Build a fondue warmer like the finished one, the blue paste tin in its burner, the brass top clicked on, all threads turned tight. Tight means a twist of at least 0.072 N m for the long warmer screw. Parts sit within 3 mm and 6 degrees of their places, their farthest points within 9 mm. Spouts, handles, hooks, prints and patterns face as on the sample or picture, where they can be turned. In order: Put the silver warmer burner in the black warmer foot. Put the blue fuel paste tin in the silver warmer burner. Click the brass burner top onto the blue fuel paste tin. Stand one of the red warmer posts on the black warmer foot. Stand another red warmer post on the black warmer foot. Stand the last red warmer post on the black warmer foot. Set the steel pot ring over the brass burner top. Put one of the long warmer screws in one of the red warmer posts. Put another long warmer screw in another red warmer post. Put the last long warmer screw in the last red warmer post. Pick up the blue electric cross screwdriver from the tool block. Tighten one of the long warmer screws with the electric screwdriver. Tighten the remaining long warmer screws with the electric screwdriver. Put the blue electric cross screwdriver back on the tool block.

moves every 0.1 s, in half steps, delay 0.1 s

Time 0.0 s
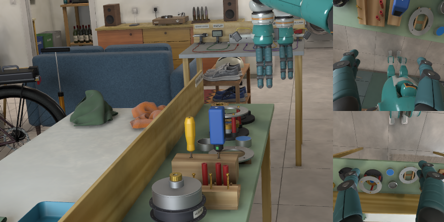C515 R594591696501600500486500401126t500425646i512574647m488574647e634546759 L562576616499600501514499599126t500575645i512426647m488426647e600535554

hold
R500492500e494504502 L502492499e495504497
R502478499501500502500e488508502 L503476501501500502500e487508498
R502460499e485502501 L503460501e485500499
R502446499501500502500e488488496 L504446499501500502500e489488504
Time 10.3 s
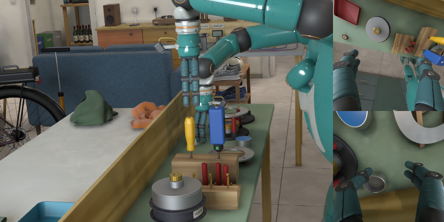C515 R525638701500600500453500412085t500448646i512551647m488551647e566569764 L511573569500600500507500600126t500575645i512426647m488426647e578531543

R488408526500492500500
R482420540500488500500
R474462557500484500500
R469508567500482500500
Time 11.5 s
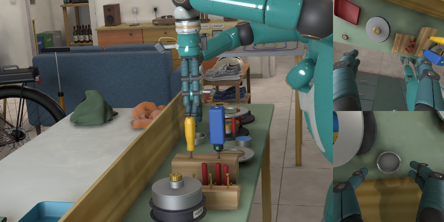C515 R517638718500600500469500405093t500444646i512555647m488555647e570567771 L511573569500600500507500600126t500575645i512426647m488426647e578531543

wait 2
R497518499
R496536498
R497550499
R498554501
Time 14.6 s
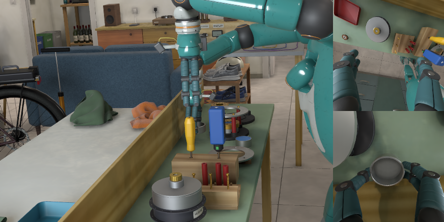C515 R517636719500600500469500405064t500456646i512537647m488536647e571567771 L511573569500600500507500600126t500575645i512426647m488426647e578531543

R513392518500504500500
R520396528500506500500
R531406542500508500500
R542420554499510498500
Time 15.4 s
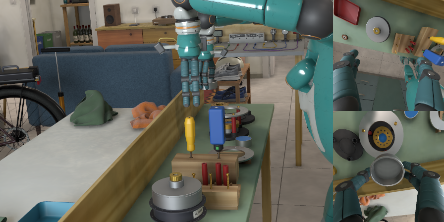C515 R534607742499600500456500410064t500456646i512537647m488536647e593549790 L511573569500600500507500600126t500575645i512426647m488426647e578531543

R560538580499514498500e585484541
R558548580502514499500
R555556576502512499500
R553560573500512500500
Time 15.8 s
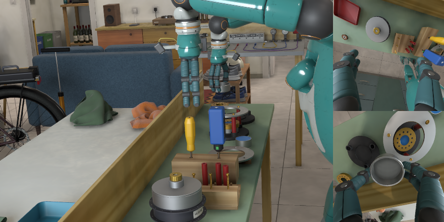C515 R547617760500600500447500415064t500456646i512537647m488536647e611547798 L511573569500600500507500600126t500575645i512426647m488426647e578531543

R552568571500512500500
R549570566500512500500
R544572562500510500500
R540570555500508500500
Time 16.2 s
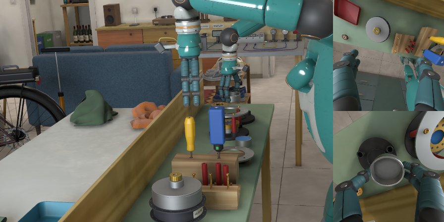C515 R557633775500600500439500420064t500456646i512537647m488536647e623545800 L511573570500600500507500600126t500575645i512426647m488426647e578531543

R526558538502506499500
R515542519502504499500
R506524506500502500500
hold
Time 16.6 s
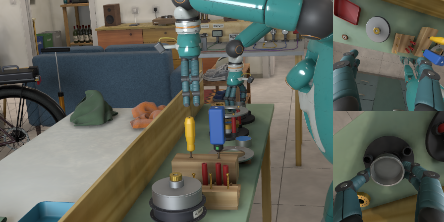C515 R562642780500600500437500423064t500456646i512537647m488536647e624547801 L511573570500600500507500600126t500575645i512426647m488426647e578531543

hold
hold
hold
R494510499500496500500
R491520496500492500500
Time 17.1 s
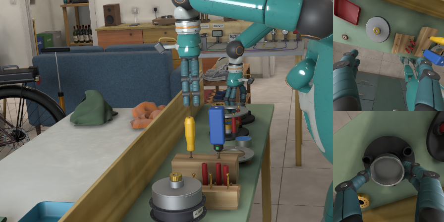C515 R561643780500600500438500422064t500456646i512537647m488536647e623547801 L511573569500600500507500600126t500575645i512426647m488426647e578531543

R494524499
R498522501
R498518501
R500514500
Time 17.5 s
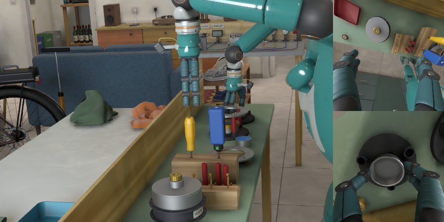C515 R560648780500600500439500420064t500456646i512537647m488536647e621551801 L511573570500600500507500600126t500575645i512426647m488426647e578531543

hold
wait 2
Rt500509499i500492499m500493499
R500498500t500499500i500499500m500499500
Rt500498500i500502500m500502500
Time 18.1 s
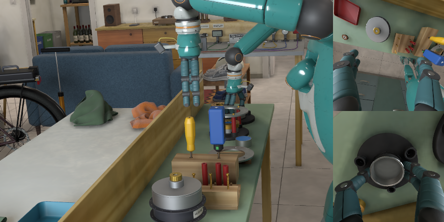C515 R560649780500600500439500420065t500454645i512537647m488536647e621551801 L511573570500600500507500600126t500575645i512426647m488426647e578531543

R500496500t500498500i500503500m500503500
Rt500497500i500504500m500504500
Rt500494500i500510500m500510500
Rt500495500i500509500
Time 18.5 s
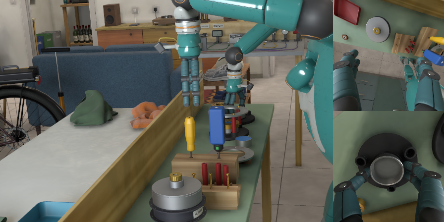C515 R560649780500600500439500420074t500451646i512542647m488541647e621551801 L511573569500600500507500600126t500575645i512426647m488426647e578531543

Rt500499500i500506500
R500498500t500502500
R500482500t500503500
R499462498
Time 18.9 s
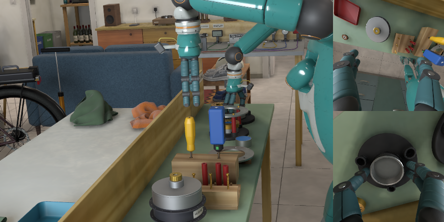C515 R560647780500600500439500420081t500450646i512547647m488548647e622550801 L511573570500600500507500600126t500575645i512426647m488426647e578531543

R498442494t500506500i500497500m500496500
R500428486500502500500t500502500i500499500m500498500
R499422468500506500500t500506500i500496500m500495500
R497422447500510500500t500498500i500500499m500499500
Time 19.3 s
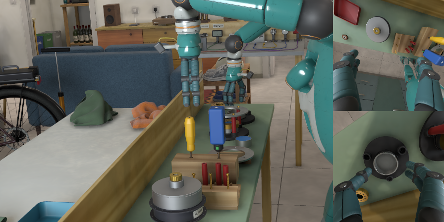C515 R560632776500600500438500422075t500454646i512546647m488545647e625544800 L511573570500600500507500600126t500575645i512426647m488426647e578531543

R497434428500514500500t500499500m500501500
R496446415497518499500i500501500
R494462409497518499500e458504494
R495474406500518500500e448508493
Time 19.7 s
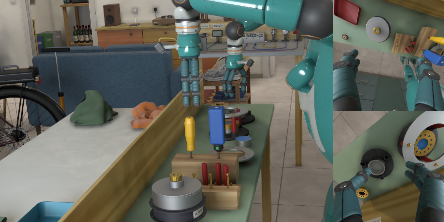C515 R559620758500600500429500430076t500453646i512546646m488546647e620543799 L511573570500600500507500600126t500575645i512426647m488426647e578531543

R494484402500518500500e433522488
R496494401498520501500
R495502399498520501500
R493508400498520501500
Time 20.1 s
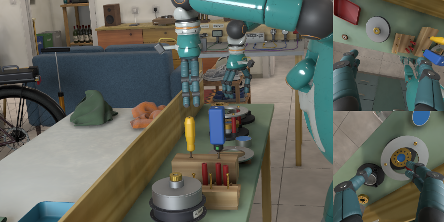C515 R559618737499600500420499440076t500453646i512546647m488546647e605549796 L511573570500600500507500600126t500575645i512426647m488426647e578531543

R494518402497520499500
R496524403497520499500
R495534406498518501500e415538445
R494544409498518501500
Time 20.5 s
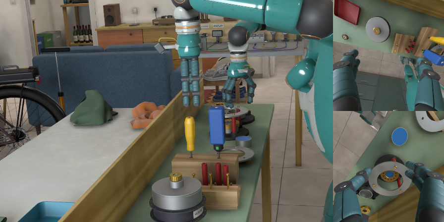C515 R558623715500600499412499453076t500453646i512546647m488546647e585558786 L511573570500600500507500600126t500575645i512426647m488426647e578531543

R496554419498516501500
R499558434498514501500
R500552455
R500540474500504500500
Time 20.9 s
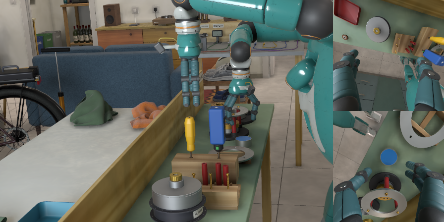C515 R557635701500600499408499461076t500453646i512546647m488546647e574568775 L511573569500600500507500600126t500575645i512426647m488426647e578531543

R500522488
hold
R500500500
hold
hold
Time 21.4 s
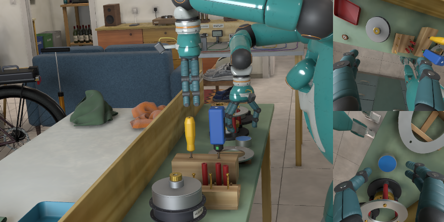C515 R557637699500600499407499462076t500453646i512546647m488546647e573570773 L511573569500600500507500600126t500575645i512426647m488426647e578531543

R502514503
R503530505
R503538505
R499540503
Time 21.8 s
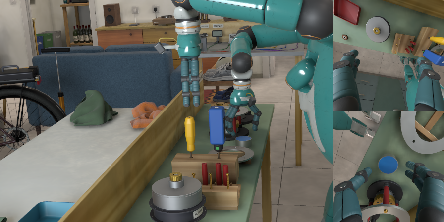C515 R558643700500600499407499462076t500453646i512546647m488546647e574573773 L511573570500600500507500600126t500575645i512426647m488426647e578531543

R500536500
R500524500
R500512500
hold
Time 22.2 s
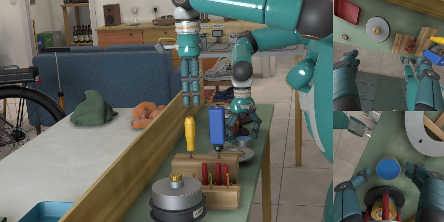C515 R558648700500600499407499462076t500453646i512546647m488546647e574577773 L511573570500600500507500600126t500575645i512426647m488426647e578531543

hold
Rt500504500i500496500m500496500
Rt500512500i500488500m500488500
Ri500488500
Rt500511500i500488500m500488500
Rt500504500i500497500m500497500
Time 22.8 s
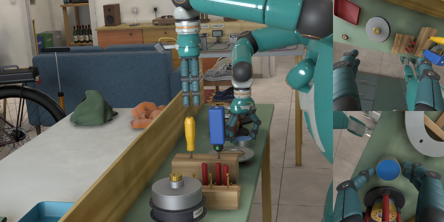C515 R558648700500600499407499462056t500463646i512536647m488536647e574577773 L511573569500600500507500600126t500575645i512426647m488426647e578531543

Rt500504499i500497499m500497499
Rt500508498i500495499m500494499
Rt500511497i500492498m500491498
Rt500510498i500492499
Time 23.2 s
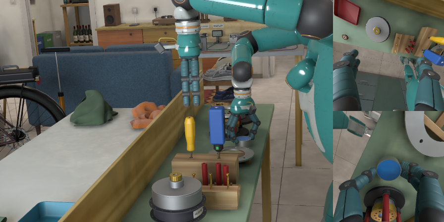C515 R558648700500600499407499462049t500467645i512533646m488533646e574577773 L511573569500600500507500600126t500575645i512426647m488426647e578531543

Rt500511498i500491498m500490498
Ri500491499
hold
Rm500491499
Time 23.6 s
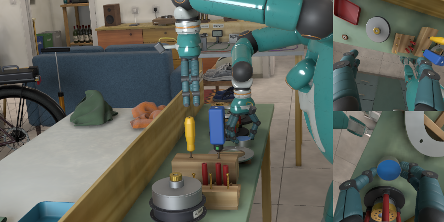C515 R558648700500600499407499462049t500467645i512532646m488533646e574577773 L511573570500600500507500600126t500575645i512426647m488426647e578531543

R500498500
R500490500
R500478500
R499452503
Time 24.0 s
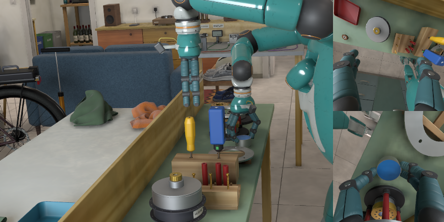C515 R558646700500600499407499462049t500467645i512532646m488533647e574575773 L511573570500600500507500600126t500575645i512426647m488426647e578531543

R500426507
R502408518e508434521
R503398531
R502402548
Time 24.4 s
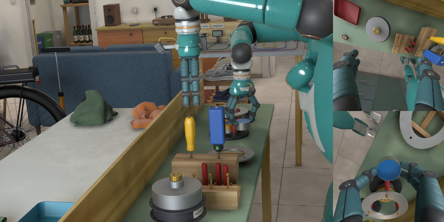C515 R558627704499600499407499462049t500467645i512532646m488533647e576562778 L511573569500600500507500600126t500575645i512426647m488426647e578531543

R502418567
R502436586
R504456599
R506476607
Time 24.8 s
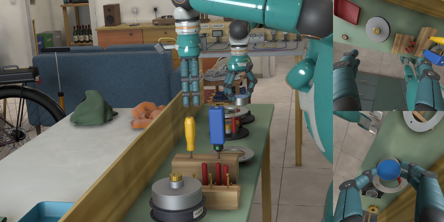C515 R558612722499600499407499462049t500467645i512532646m488533647e592551790 L511573569500600500507500600126t500575645i512426647m488426647e578531543

R506492610
R504508611
R504518607
R505528606
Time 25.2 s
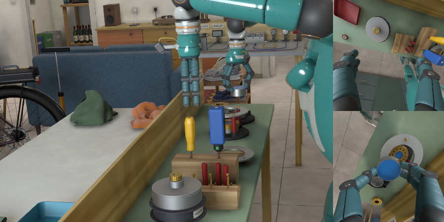C515 R559613746499600498407499462049t500467645i512532646m488533647e614545798 L511573570500600500507500600126t500575645i512426647m488426647e578531543

R504536604502500499500
R503546602
R503554598
R504560588
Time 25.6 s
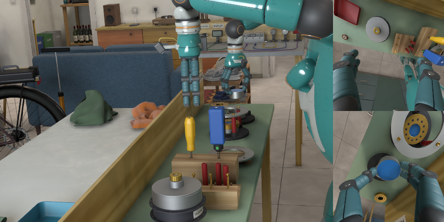C515 R560623768500600499407499462049t500467645i512532646m488533647e625542800 L511573569500600500507500600126t500575645i512426647m488426647e578531543

R504564573
R503556550
R502544525
R499522510
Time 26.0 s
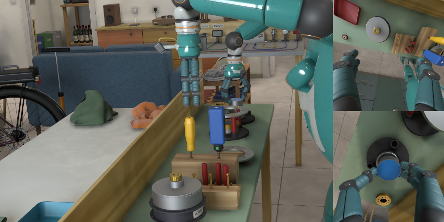C515 R560636780499600499407499462049t500467645i512532646m488533647e626544800 L511573570500600500507500600126t500575645i512426647m488426647e578531543

hold
hold
hold
hold
R500510500
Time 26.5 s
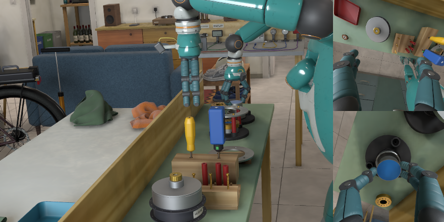C515 R560636780499600499407499463049t500467645i512532646m488533647e626545800 L511573570500600500507500600126t500575645i512426647m488426647e578531543

R500522500
R501526502
R501524502
R502518499
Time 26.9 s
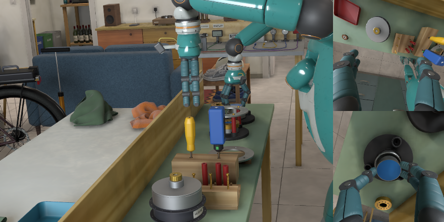C515 R561642781499600499407499463049t500467645i512532646m488533647e624547801 L511573570500600500507500600126t500575645i512426647m488426647e578531543

R499512498
R500506500
hold
hold
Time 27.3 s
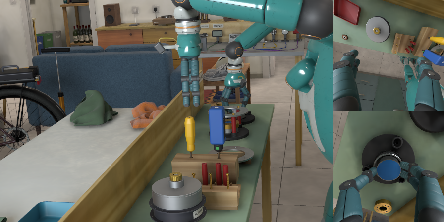C515 R561643780499600499407499463049t500467645i512532646m488533647e624548801 L511573570500600500507500600126t500575645i512426647m488426647e578531543

hold
Rt500505499i500496499m500495499
Rt500499500i500499500m500499500
Rt500499500i500502500m500502500
Rt500498500i500503500m500503500
Rt500497500i500504500m500504500
Rt500494500i500507500m500506500
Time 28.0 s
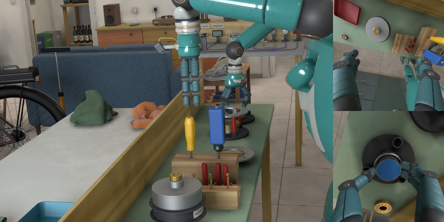C515 R561643780499600499407499463054t500464645i512535647m488535647e624548801 L511573569500600500507500600126t500575645i512426647m488426647e578531543

Rt500495500i500505500
Ri500504500
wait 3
R500498500
hold
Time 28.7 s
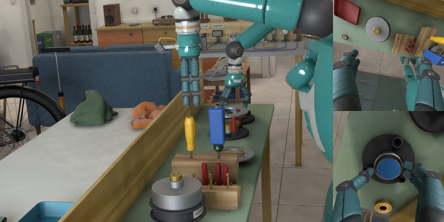C515 R561643780499600499407499463064t500459645i512540647m488540647e624548801 L511573569500600500507500600126t500575645i512426647m488426647e578531543

hold
R500498500
hold
hold
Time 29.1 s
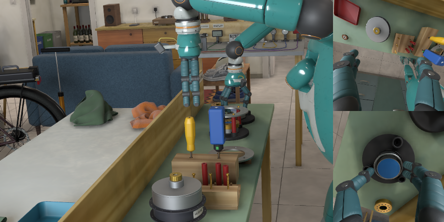C515 R561643780499600499407499463064t500459645i512540647m488540647e624548801 L511573569500600500507500600126t500575645i512426647m488426647e578531543

hold
R500496500
R499488503t500496500i500504500m500504500
R496476519500498500500t500487500i500513500m500512500
R490470540500496500500t500481500i500519500m500518500
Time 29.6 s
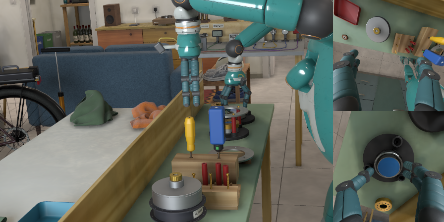C515 R560640782499600499408499462071t500455645i512544647m488544647e625546801 L511573569500600500507500600126t500575645i512426647m488426647e578531543

R484476567499494498500t500485500
R479486589499492498500
R478496599500490500500e487504501
R478500599502490499500i500501500m500502500
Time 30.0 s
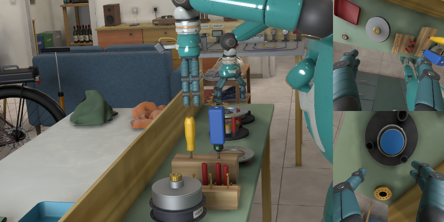C515 R556637800500600498410499457101t500441645i512559647m488558647e625546801 L511573570500600500507500600126t500575645i512426647m488426647e578531543

R477502598502490499500
R478504599500490500500
R479510594500490500500
R479510587503492501500
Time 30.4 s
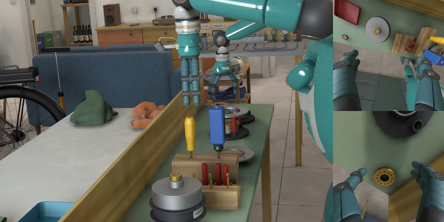C515 R551638821500600498413499450102t500440645i512559647m488559647e618553800 L511573570500600500507500600126t500575645i512426647m488426647e578531543

R484510565503494501500
R490510544502496499500
R495506522
hold
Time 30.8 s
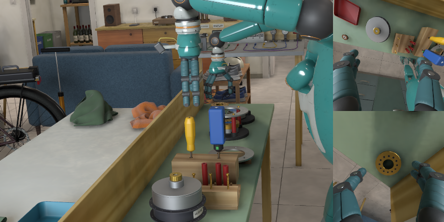C515 R548640831501600498415500447102t500440645i512559647m488559647e612558799 L511573570500600500507500600126t500575645i512426647m488426647e578531543

hold
hold
hold
R499516503
R496534505
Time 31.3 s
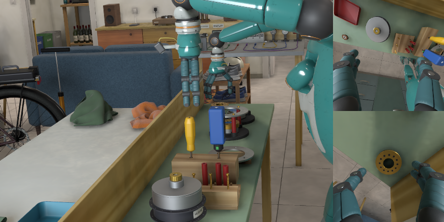C515 R548640832500600499415500447102t500440645i512559647m488559647e611559799 L511573569500600500507500600126t500575645i512426647m488426647e578531543

R497548502
R498550501
R500542500
R500528500501500502500
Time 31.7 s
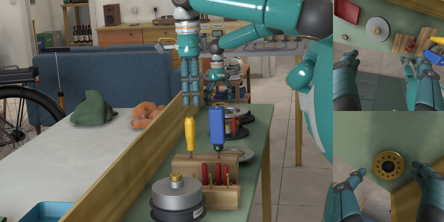C515 R548650832501600499415500447102t500440645i512559647m488559647e609565798 L511573570500600500507500600126t500575645i512426647m488426647e578531543

R500514500
hold
hold
R500500500t500505500i500496500m500496500
Rt500513500i500488500m500489500
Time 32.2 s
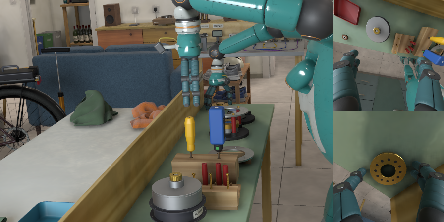C515 R548653832500600499415499447101t500441645i512559647m488559647e608566798 L511573569500600500507500600126t500575645i512426647m488426647e578531543

Rm500489500
Ri500488500m500489500
Rt500504500i500488500m500488500
Rt500503500i500488500m500488500
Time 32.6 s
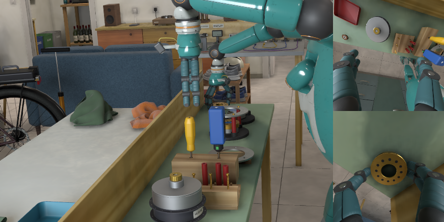C515 R548653832500600499415499447076t500452645i512545647m488545647e609566798 L511573569500600500507500600126t500575645i512426647m488426647e578531543

Rt500494500i500500499m500501500
Rt500509500i500494499m500494499
Rt500525498i500485498m500485498
Rt500534495i500474496m500475496
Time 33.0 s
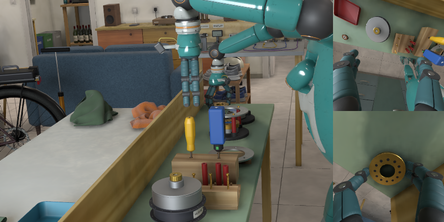C515 R548653832500600499415500447073t500452646i512542646m488542647e609566798 L511573570500600500507500600126t500575645i512426647m488426647e578531543

Rt500531495m500475496
Rt500535492i500469493m500469493
Ri500469494
Rm500470494
hold
R500498500
R500480500
R500458500e504468502
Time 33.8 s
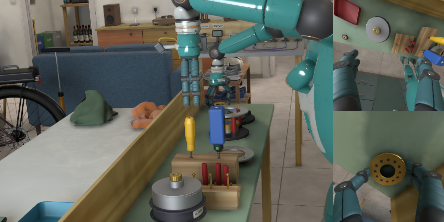C515 R548651832500600499415500447071t500453646i512541646m488541646e609565798 L511573570500600500507500600126t500575645i512426647m488426647e578531543

R500432500e512458504
R500414500e515456505
R502412499
R500412500
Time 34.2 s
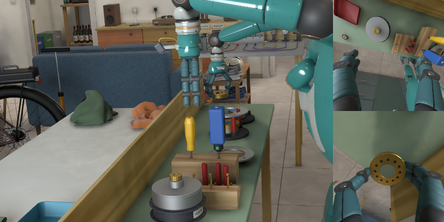C515 R548634832500600499415499447071t500453645i512541646m488541646e612555799 L511573569500600500507500600126t500575645i512426647m488426647e578531543

R500430500
R500450500
R500474500
R500492500
